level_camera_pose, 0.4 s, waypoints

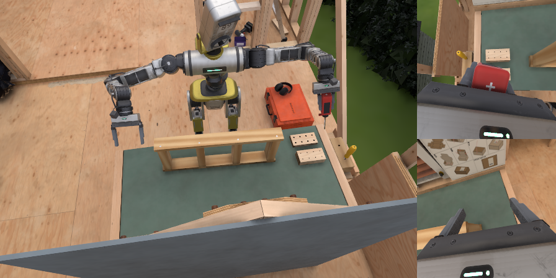R -379 976 588, 5 69 -72, -100 0 -7, 100. L 515 1020 786, 15 78 -61, -97 23 6, 42. Base. Camera 1317, -3 85 52, 100 4 0
R405744397505569428400500493100 L629755447515578439403523506042 B500500500

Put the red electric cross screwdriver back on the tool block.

L656779442512587453401508491020
